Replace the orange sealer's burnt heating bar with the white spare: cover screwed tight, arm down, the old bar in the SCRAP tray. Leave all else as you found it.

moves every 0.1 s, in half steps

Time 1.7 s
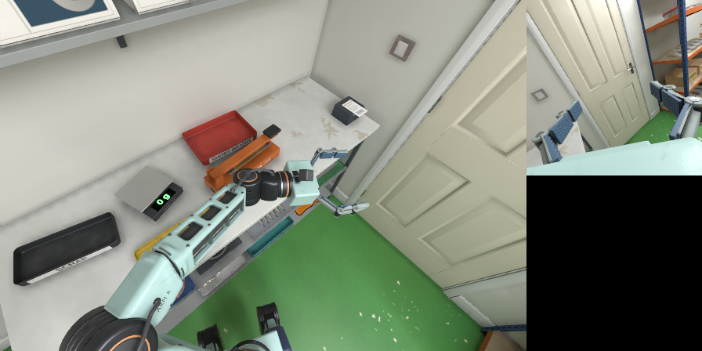C555 R565622335598508518517511402138e454600248

hold
R500496500
R500482500e500482500
R500466500e498464501
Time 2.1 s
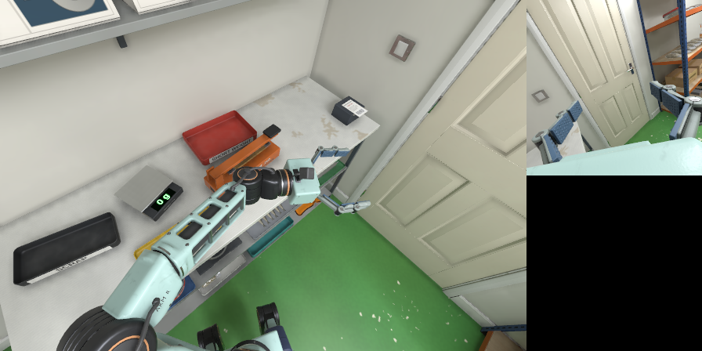C555 R565620335598508518517511402138e454598247

R500454500e500454500
R500448500e503454497
R500450500e503454497
R500456500e502458499
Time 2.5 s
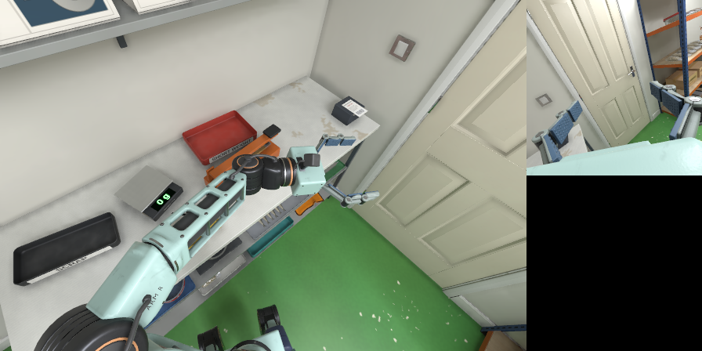C555 R565608335598508518517511402138e454588247

R500460500e500460500
R500460500e498460501
R500466500e497462503
R500476500e495468504
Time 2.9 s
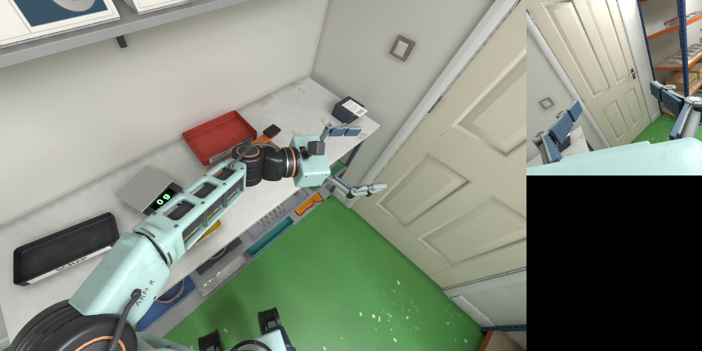C555 R565600335598508518517511402138e454579247

hold
hold
hold
hold
hold
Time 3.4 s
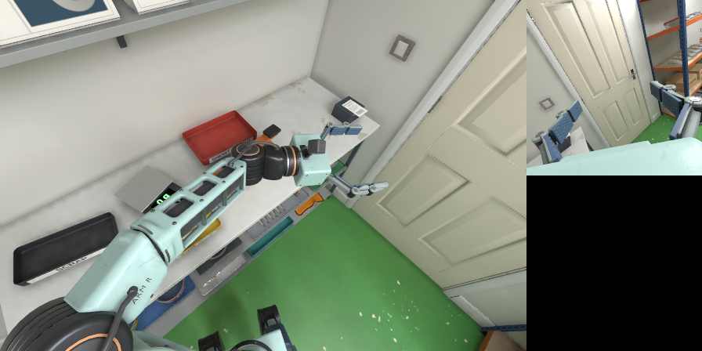C555 R565599335598508518517511402138e454577248

hold
B501498500
B502495500
B503492500
B504489500
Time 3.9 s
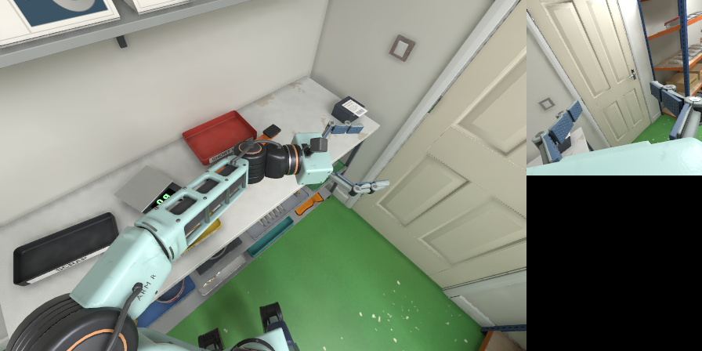C555 R566599336598508518517511402138e455577249

B506487500
B507484500
B508481500
B508478500
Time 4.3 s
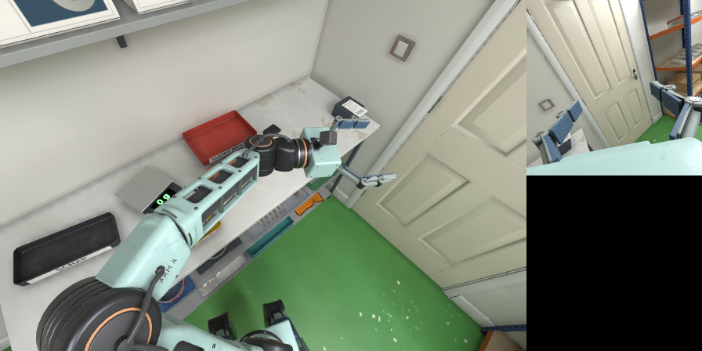C555 R572599342598508518517511402138e461577254

B509476500
B511474500
B512472500
B512470500
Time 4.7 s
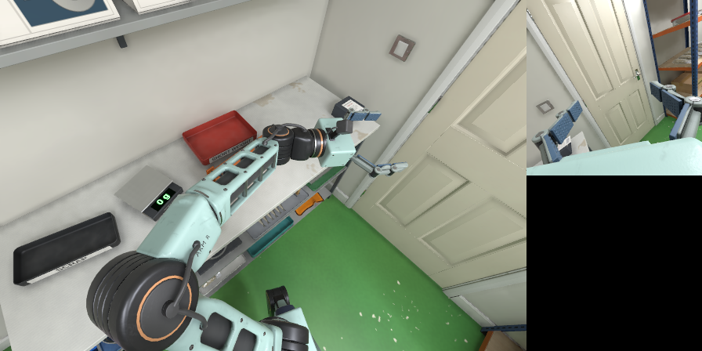C555 R581599350598508518517511402138e470577262

B513468500
B514466500
B514465500
B515464500
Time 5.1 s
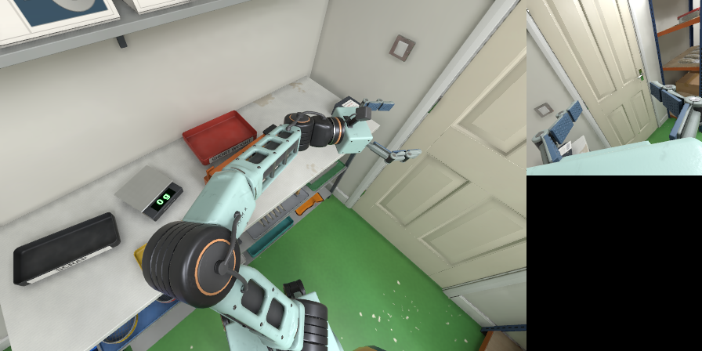C555 R593599360598508518517511402138e482577272

B515463500
B515462500
B516461500
B516461500
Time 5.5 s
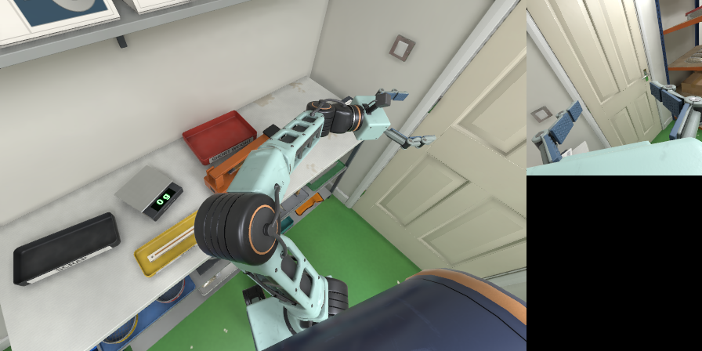C555 R605599370598508518517511402138e496577284

B516461500
B516461500
B516461500
B515462500
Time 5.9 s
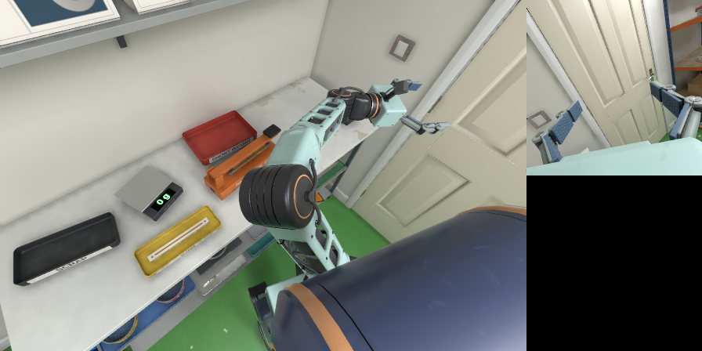C555 R621599384598508518517511402138e510577296

B515463500
B515464500
B515464500
B514466500
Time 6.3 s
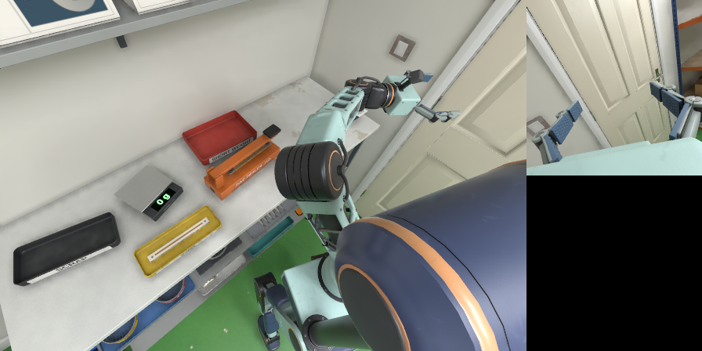C555 R634599396598508518517511402138e523577308

B513468500
B512469500
B512470499
B511473499
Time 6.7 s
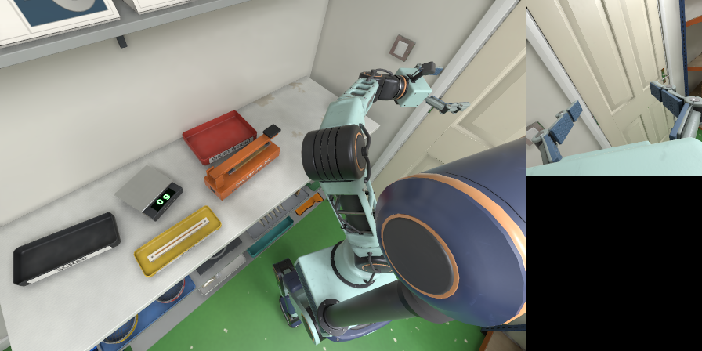C555 R644599404598508518517511402138e534577318

B510476500
B509478501
B508480500
B507482500
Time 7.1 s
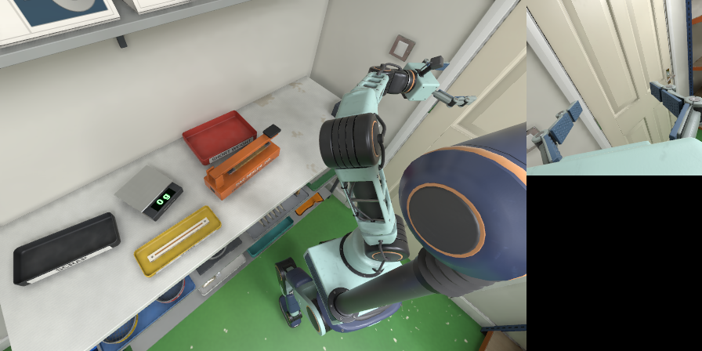C555 R653599412598508518517511402138e542577325

B506485500
B505489500
B504492500
B502494500
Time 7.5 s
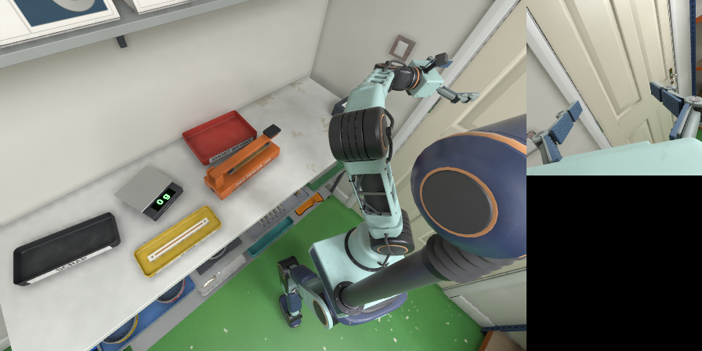C555 R658599416598508518517511402138e547577329

hold
hold
hold
hold
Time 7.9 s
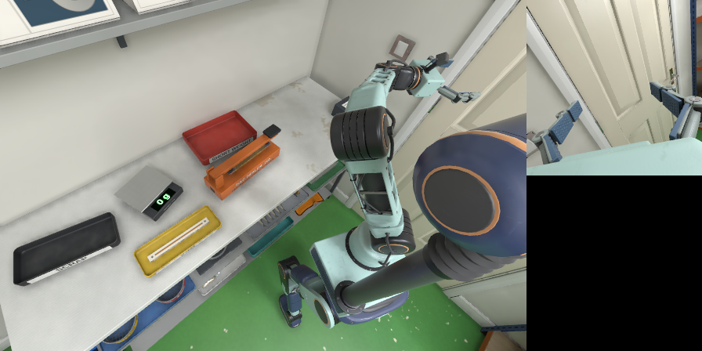C555 R658599416598508518517511402138e547577329

hold
hold
R498502501503500501500
R494506502506498506500
R491514503510498511500
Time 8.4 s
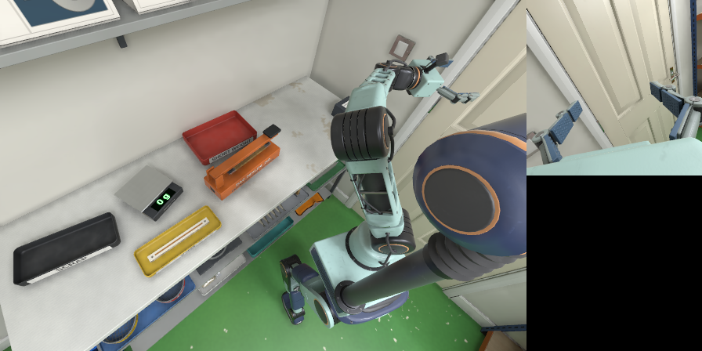C555 R658600417598509518517513402138e548577328

R486522503516498515500
R481528507523498522500
R474536509525496529500
R466546512529496534500e537476466
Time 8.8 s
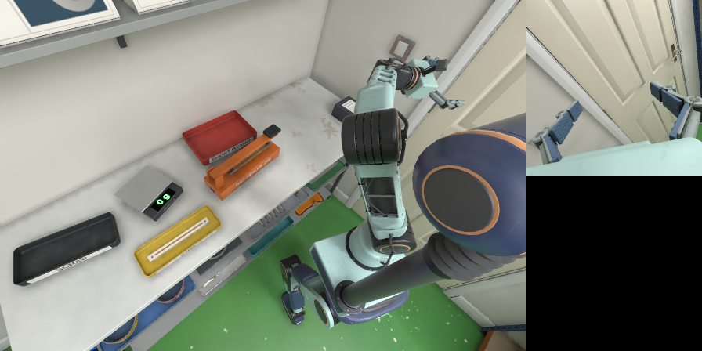C555 R653606418595522523516530406138e551574324

R457554515531498540500e542474468
R447562519533500546500e546474469
R433570522534502554500e555474470
R423578521532504559500e563474473
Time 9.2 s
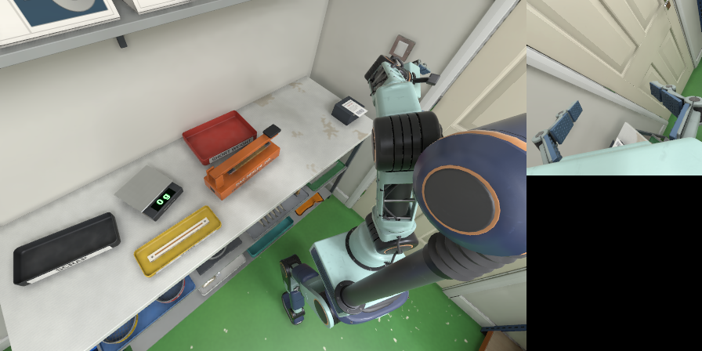C555 R642620422583546531501556417138e561569317

R406584523529506564500e569474478
R393586521524508568500e574478487
R378588516520512574500e576480492
R385578505515516571500e568484499
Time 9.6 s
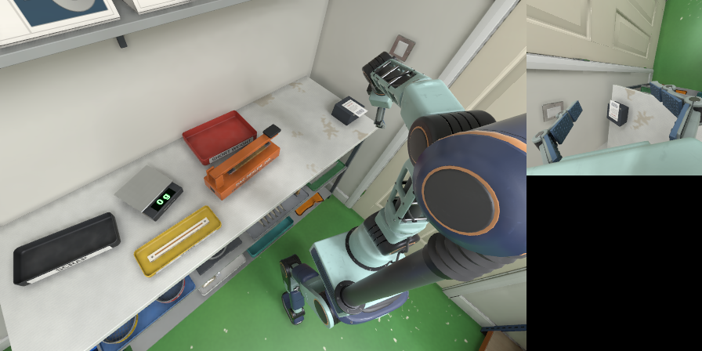C555 R618638426554575538464561429138e576564314

R394568500510522571500e558488501
R399560496508526569500e551494505
R397552496503528569500e546496509
R397544496501528568500e541496515
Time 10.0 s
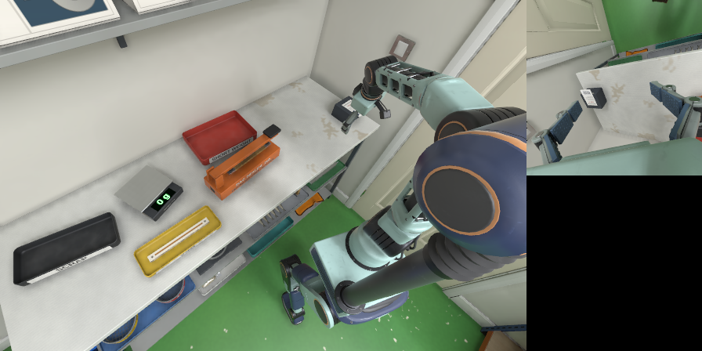C555 R595652424517592535426536443138e587562315

R396536499496530567500e538496518
R394532500493534564500e535500526
R400526499489534559500
R403522501487534558500
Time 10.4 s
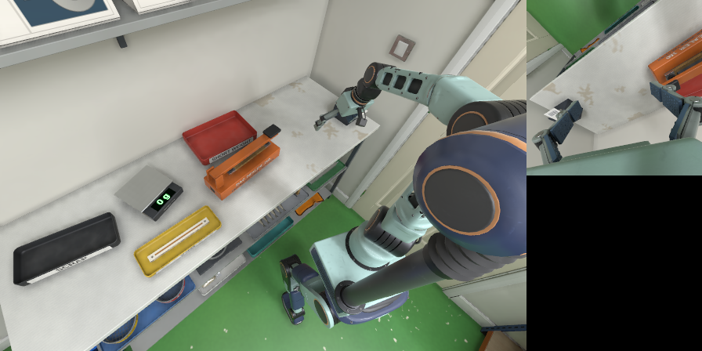C555 R572659424481593530407492465138e594562320

R412516504483534553500
R417516506479536550500e513504538
R422514508480536545500e502504535
R422514508479536543500e498506537
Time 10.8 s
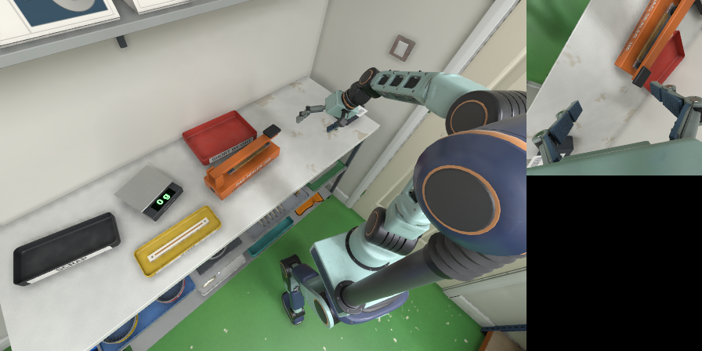C555 R556662424459587525409460489138e597563328

R434514511480534539500e498506535
R449512512482532532500e494506530
R453512512480530528500e491508529
R460512512483526523500e490508525
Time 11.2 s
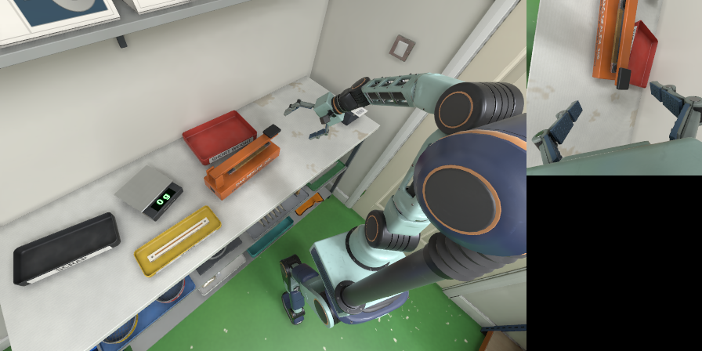C555 R541666427442577525426437524138e595565336

R468512511484524521500e488506521
R474510509485522518500e488504519
R478510510488518513500e488504515
R484510508491516510500e491504512
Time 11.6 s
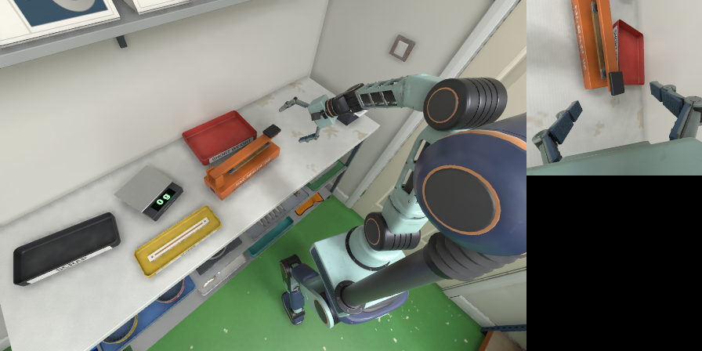C555 R535669429436572526440432543138e592566340

R487506507494512508500e493504509
R491504505496508506500
R495502504497504503500
hold
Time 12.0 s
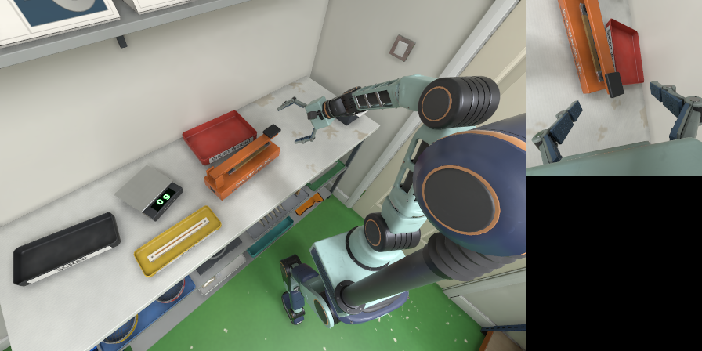C555 R533670430435571528447432550138e591567342

hold
R494514508500502500460
R490528519500504500460
R482542526500504500460
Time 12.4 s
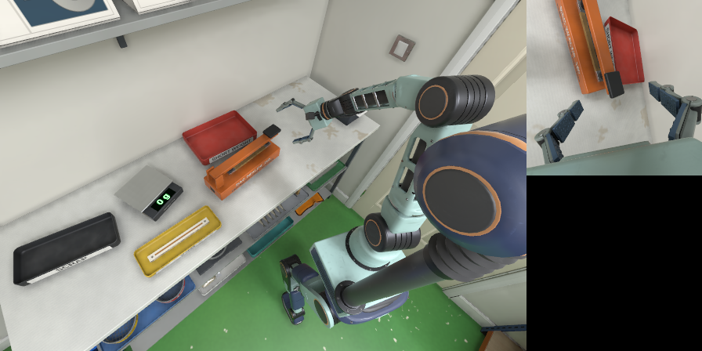C555 R532673432435571528447432551130e591568345

R474548528500502500460
R466548525500502500460
R463544522502500499461
R464540517502500499500
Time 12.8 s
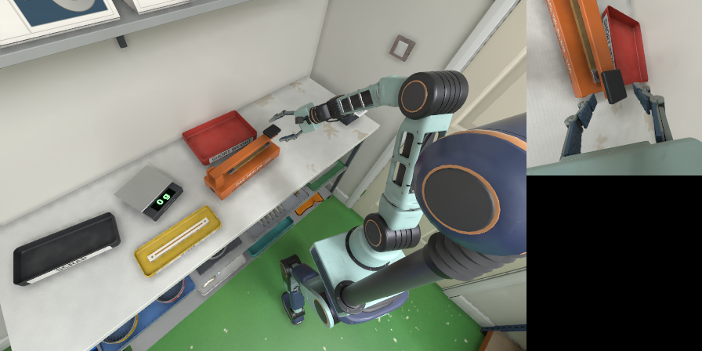C555 R526682437436571529448432551082e588573355

R466536516
R471520514
R481498513
R489472506504496499500
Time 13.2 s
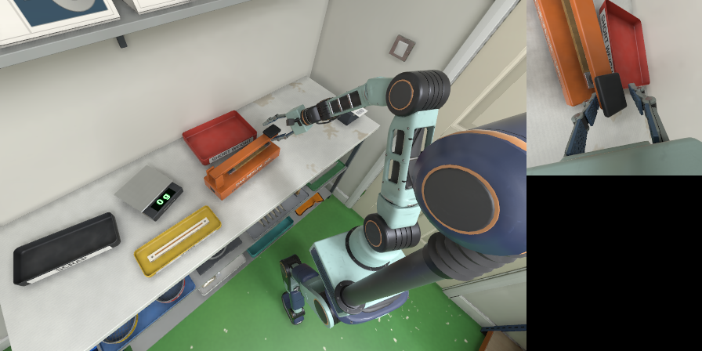C555 R518688440436571529448432551065e585576361

R496450499507492495500
R492420494513488493500
R486404490516484490500
R479396484516482490500
